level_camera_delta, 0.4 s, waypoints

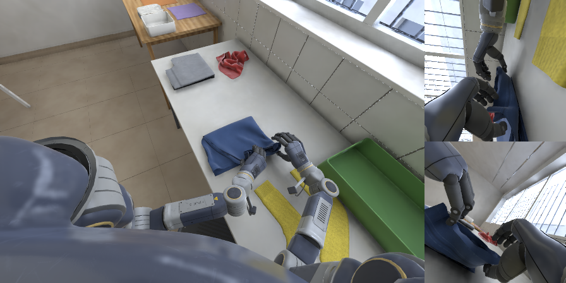R 276 594 343, -36 58 73, -26 -82 51, 48, tips 15 15 124, 21 78 125, 4 78 125, -13 78 121, -28 81 109. L 156 594 278, -9 65 76, -88 30 -36, 47, tips 15 -16 124, 21 -77 125, 4 -78 125, -13 -78 122, -28 -80 109. Base. Head 17 59. Camera 1430, 0 86 52, 100 0 0

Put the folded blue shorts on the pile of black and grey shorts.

R511488474485500492499t500500500i500500500m500501500r500501500l500500500 L499485478490495493499t500501500m500500500r500500500l500500500 B500500500
